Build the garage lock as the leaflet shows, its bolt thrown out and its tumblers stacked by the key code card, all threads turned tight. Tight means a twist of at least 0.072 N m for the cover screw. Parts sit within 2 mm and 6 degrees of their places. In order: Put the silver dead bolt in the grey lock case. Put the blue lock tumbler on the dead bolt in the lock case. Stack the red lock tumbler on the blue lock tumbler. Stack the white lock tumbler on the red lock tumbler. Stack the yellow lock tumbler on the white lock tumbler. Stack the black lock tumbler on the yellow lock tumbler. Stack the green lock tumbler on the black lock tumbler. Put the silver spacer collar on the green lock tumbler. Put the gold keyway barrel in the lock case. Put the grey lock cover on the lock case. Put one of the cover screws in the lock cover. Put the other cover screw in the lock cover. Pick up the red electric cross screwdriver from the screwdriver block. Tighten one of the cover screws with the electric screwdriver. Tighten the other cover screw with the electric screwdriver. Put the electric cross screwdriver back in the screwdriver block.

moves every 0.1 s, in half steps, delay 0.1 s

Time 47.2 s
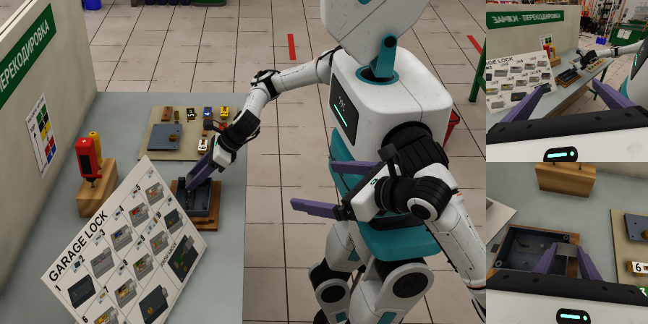C537 R459761570437578502504500600050e519719641 L535687475437541566567487573128e622720424

hold
R502498500
hold
hold
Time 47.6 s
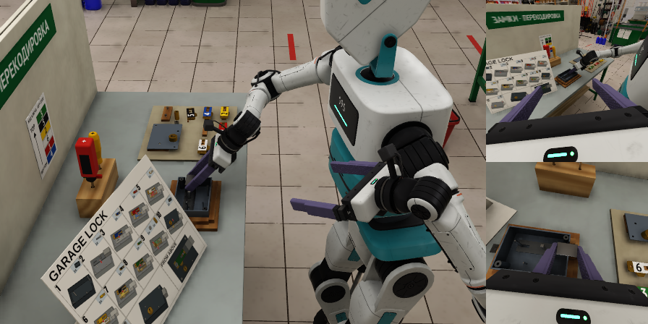C537 R459761570437578502504500600050e519719641 L535687475437541566567487573128e622720424

hold
hold
hold
R500500502500500500510
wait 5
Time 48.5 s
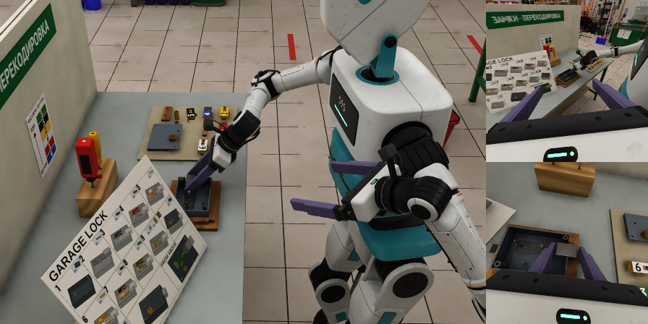C537 R459761570437578502504500600060e519719641 L535687475437541566567487573128e622720424

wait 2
R500492498
R500480500
R500462502
R502448506
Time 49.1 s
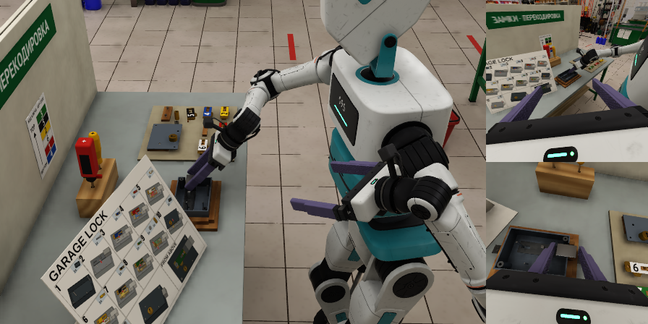C537 R459756570437578502504500600060e518717641 L535687475437541566567487573128e622720424

R501446520
R502452540500500500531
R503468564
R504484584
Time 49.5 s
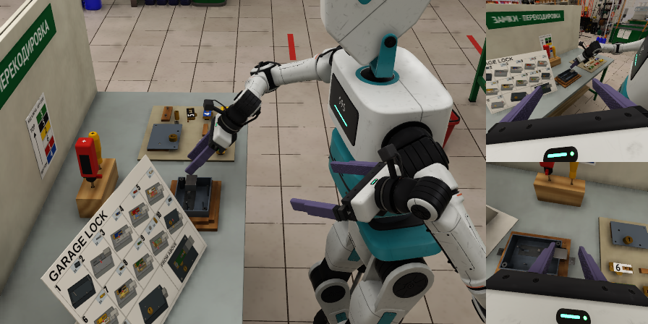C537 R460746579437578502504500600072e520712648 L535687475437541566567487573128e622720424

R505496596
R505502600
R505504602502498500500
R507506602
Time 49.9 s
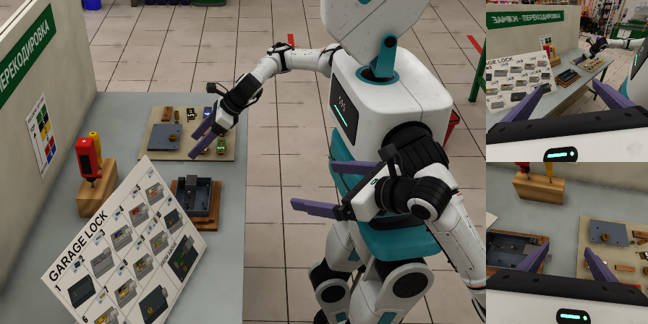C537 R461746601437578502503500600091e537702666 L535687475437541566567487573128e622720424

R507506602500500500500
R505504602
R505504602
R505504602
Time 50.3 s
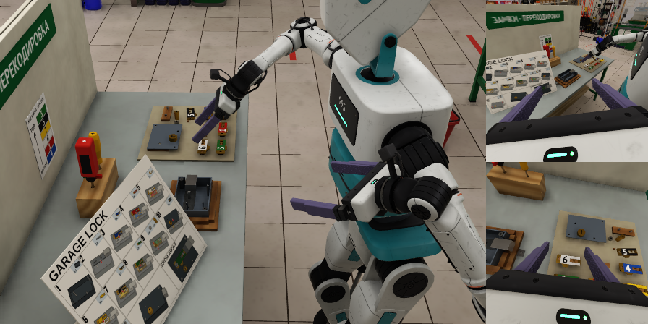C537 R463747623437578502503500600091e555684677 L535687475437541566567487573128e622720424

R505504602
R507504600500500502500
R507504600e552442501
R505506602
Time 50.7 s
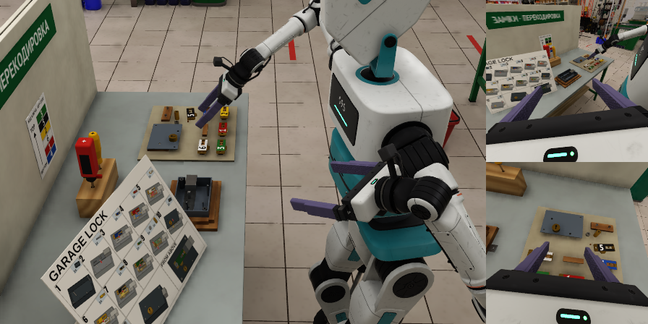C537 R464748646436577502503500600091e568668679 L535687475437541566567487573128e622720424

R503506600
R505510594
R506514582
R505520568
